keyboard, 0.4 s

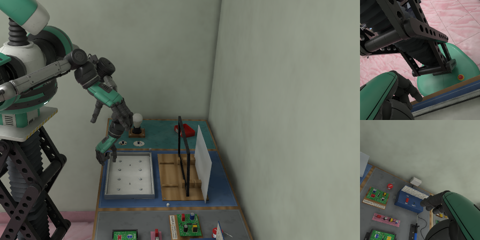R -177 544 1087, 0 100 0, 99 0 -17, 96, tips 15 -12 123, 21 106 124, 4 106 125, -13 107 122, -28 104 102. L -256 937 1479, 23 97 3, 92 -22 33, 21, tips 15 -22 124, 15 -72 125, 6 -44 74, -10 -40 66, -21 -39 59. Base. Camera 1015, 3 43 90, 100 -7 0

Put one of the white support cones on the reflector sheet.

L> r8 x1
